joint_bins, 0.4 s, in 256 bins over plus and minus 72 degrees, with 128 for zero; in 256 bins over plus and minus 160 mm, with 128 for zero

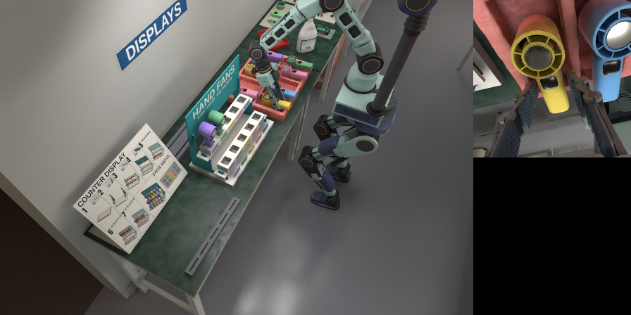R joints -23 34 8 102 9 68 24, 341 234 69, -45 -1 -89, 2 -100 1, 48. Torso joints 291. Base. Camera -24 1387 1266, 27 -52 -81, -89 -45 0

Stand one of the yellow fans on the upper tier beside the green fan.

128 128 128 128 128 128 128 44 128 128 128 128
